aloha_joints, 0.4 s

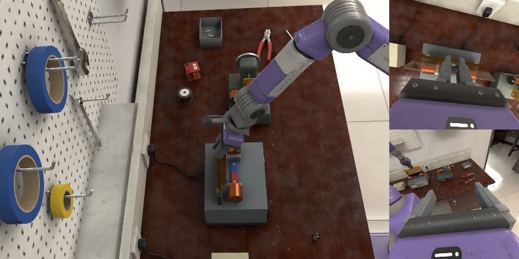R joints -1 11 -17 120 61 68 48, 405 -98 481, 20 92 -33, 98 -20 2, 94. L joints 79 24 -16 100 30 14 153, 20 720 240, 0 41 -91, 100 0 0, 18. Torso joints 372. Camera -809 678 1408, 61 8 -79, 2 -100 -8
[1.377, 0.423, -0.281, 1.737, 0.528, 0.252, 2.662, 0.19, -0.023, 0.189, -0.304, 2.102, 1.063, 1.191, 0.842, 1.00, 0.372]

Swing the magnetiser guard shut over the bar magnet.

[1.551, 0.411, -0.058, 1.935, 0.623, 0.063, 2.511, 0.16, -0.023, 0.187, -0.304, 2.103, 1.062, 1.191, 0.843, 1.00, 0.372]
